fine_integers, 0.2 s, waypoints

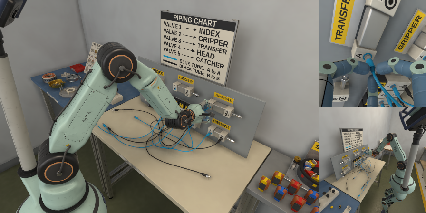R 635 -150 232, 96 4 -29, -29 15 -95, 13, tips 0 -14 132, 13 7 132, -13 8 132. Base. Camera -125 -561 799, 61 58 -55, 69 -72 0
63473,-15013,23216,-13078,14764,-9300,1291,0,-1393,13245,1289,733,13226,-1252,753,13225,0,0,0

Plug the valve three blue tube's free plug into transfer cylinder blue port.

63627,-15025,23145,-13067,14717,-9306,545,0,-993,13245,889,532,13226,-852,553,13225,-5,3,0
